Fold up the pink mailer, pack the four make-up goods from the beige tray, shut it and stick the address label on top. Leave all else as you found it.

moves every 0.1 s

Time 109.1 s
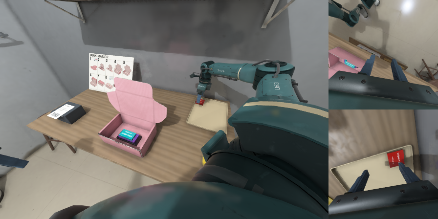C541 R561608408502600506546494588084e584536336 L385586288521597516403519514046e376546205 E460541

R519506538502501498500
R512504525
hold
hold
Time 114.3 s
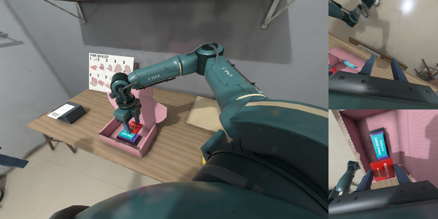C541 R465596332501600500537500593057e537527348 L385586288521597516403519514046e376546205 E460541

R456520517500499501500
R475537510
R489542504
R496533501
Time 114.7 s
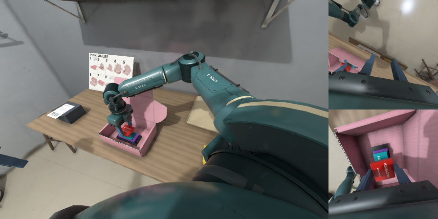C541 R452610337500600499536501593057e524533347 L385585288521597516403519514046e376546205 E460541

R499519500500500500518
R500507500
hold
hold
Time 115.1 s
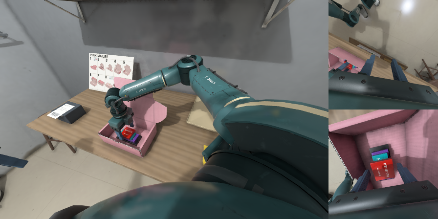C541 R452613337500600499537500593075e523535347 L385585288521597516403519514046e376546205 E460541

hold
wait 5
R500477500
R501454498500498500495
R507450494501489501500
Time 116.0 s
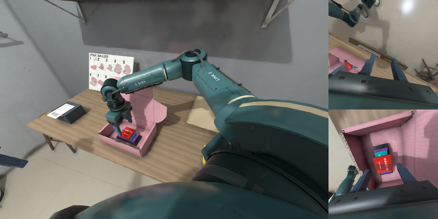C541 R453600337500600500534500594070e525531347 L385585288521596516403519514046e376546205 E460541

R514460488500478500488
R520469483500467499500
R524475480500460499492e522486501
R526478478500458500500
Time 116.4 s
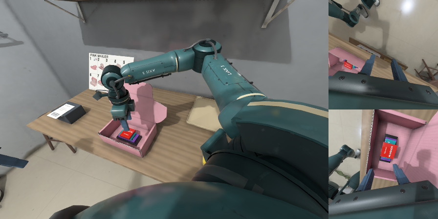C541 R462588329500600500483500599054e533524348 L385586288521596516403519514046e376546205 E460541

R526479478500458500491
R526479479500458499500
R524480480500461499500
R515488487499475499500
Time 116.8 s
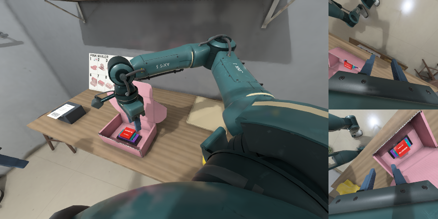C541 R472580321499600501435499576045e542522347 L385586288521596516403519514046e376546205 E460541

hold
hold
R500500500500500500500
R500500500
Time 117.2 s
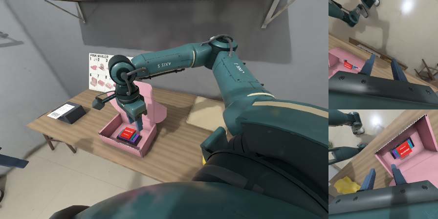C541 R473579320500600500429500570045e543522347 L385586288521597516403519514046e376546205 E460541

hold
hold
hold
B500501499
B500503496
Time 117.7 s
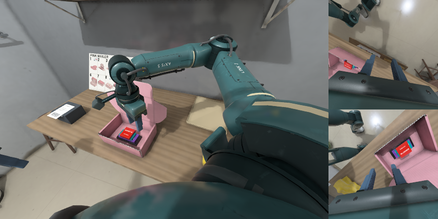C541 R473579320500600500429500570045e543522347 L385586288521597516403519514046e376546205 E460541

B501506491
B502510486
B502513481
B502516476
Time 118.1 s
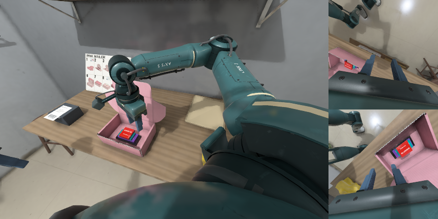C541 R473579320500600500429500570045e543522347 L385586288521597516403519514046e376546205 E460541

B503519472
B503521468
B504524464
B504527459
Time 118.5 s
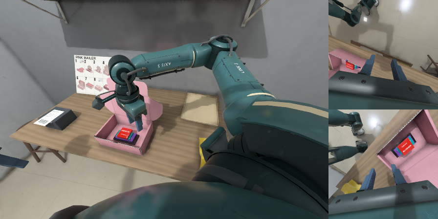C541 R473579320500600500429500570045e543522347 L385586288521597516403519514046e376546205 E460541

B505529456
B506531453
B506533451
B506535448
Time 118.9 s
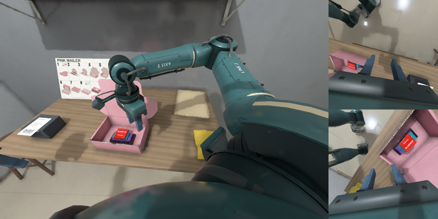C541 R473579320500600500429500570045e543522347 L385586288521597516403519514046e376546205 E460541

B506536446
B507537444
B507538443
B507539441
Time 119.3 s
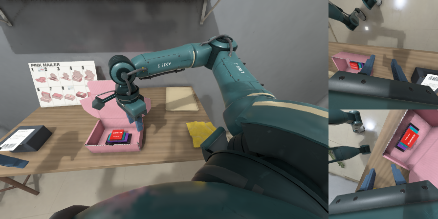C541 R473579320500600500429500570045e543522347 L385586288521597516403519514046e376546205 E460541

B507539440
B507539441
B507539442
B507539442
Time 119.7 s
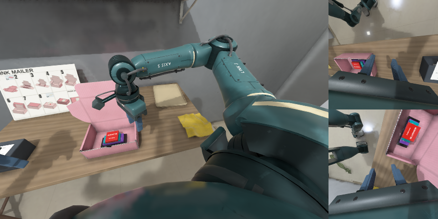C541 R473579320500600500429500570045e543522347 L385586288521597516403519514046e376546205 E460541

B507538443
B507537444
B506536446
B506534448
